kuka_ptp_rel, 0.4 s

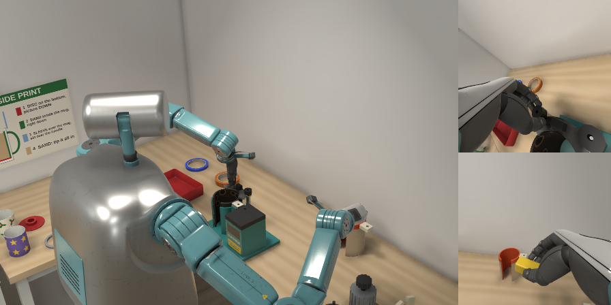R joints 25 61 -9 115 61 -53 55, 537 -301 241, 29 58 -76, 95 -25 17, 19, tips 15 29 124, 21 62 125, 4 63 125. L joints 104 31 -108 103 64 -97 128, 519 202 163, 0 -1 -100, -58 -81 1, 20, tips 13 -27 124, 24 -63 125, 6 -63 125. Torso joints 324. Base. Camera -464 -1164 1172, 51 72 -47, 80 -60 -5

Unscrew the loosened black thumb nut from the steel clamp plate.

R: PTP_REL {A1 -0.23, A2 0.06, A3 0.13, A4 0.21, A5 -0.10, A6 0.04, A7 0.14}
R: GRIP(3.9)
L: PTP_REL {A1 4.67, A2 -13.56, A3 -9.87, A4 -24.58, A5 29.00, A6 -4.96, A7 27.85}
L: GRIP(5.3)
L: SET_thumb({thumb_x 1.0, thumb_y -0.8, thumb_z 0.0})
